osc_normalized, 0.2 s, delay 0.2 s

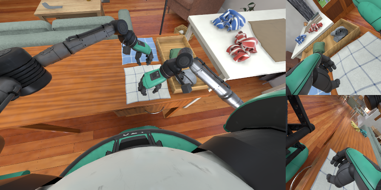R 320 -91 847, 0 0 -100, 0 100 0, 30, tips 15 24 125, 21 69 125, 4 70 125, -12 70 122, -28 72 109. L 511 -96 848, -1 0 -100, 0 100 0, 29, tips 15 -25 124, 21 -69 125, 4 -69 125, -12 -70 122, -28 -72 110. Base. Head -10 58. Camera 119 -12 1273, 41 -9 -91, -17 -98 2

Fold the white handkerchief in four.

[0.006, 0.003, -0.110, 0.000, 0.000, 0.000, 0.38, 0.000, 0.000, 0.000, 0.000, 0.000, 0.000, 0.000, 0.000, 0.000, 0.000, 0.000, 0.000, 0.000, 0.000, 0.000, 0.025, -0.008, -0.110, 0.000, 0.000, 0.000, 0.40, 0.000, 0.000, 0.000, 0.000, 0.000, 0.000, 0.000, 0.000, 0.000, 0.000, 0.000, 0.000, 0.000, 0.000, 0.000, 0.000, 0.000, 0.000, 0.000, 0.000]
